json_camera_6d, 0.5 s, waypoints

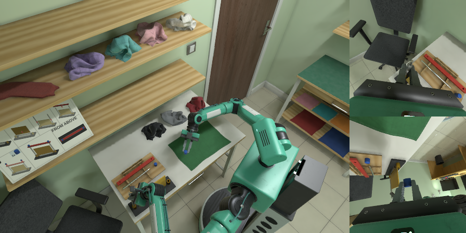R 71 212 1414, -27 96 -4, 94 25 -22, 20. L -235 431 1214, -69 35 63, 18 -76 63, 10. Base. Camera 1405, -1 -63 -77
{"right": {"position": [0.071, 0.212, 1.414], "rotation": [0.201, 0.099, 0.975, 0.942, 0.254, -0.220], "gripper": 0.020}, "left": {"position": [-0.235, 0.431, 1.214], "rotation": [-0.698, -0.548, -0.461, 0.183, -0.759, 0.625], "gripper": 0.010}, "base": [0.000, 0.000, 0.000]}

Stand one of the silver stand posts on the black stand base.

{"right": {"position": [0.071, 0.212, 1.414], "rotation": [0.200, 0.099, 0.975, 0.942, 0.254, -0.219], "gripper": 0.000}, "left": {"position": [-0.234, 0.440, 1.226], "rotation": [-0.697, -0.546, -0.466, 0.183, -0.763, 0.620], "gripper": 0.000}, "base": [0.000, 0.000, 0.000]}
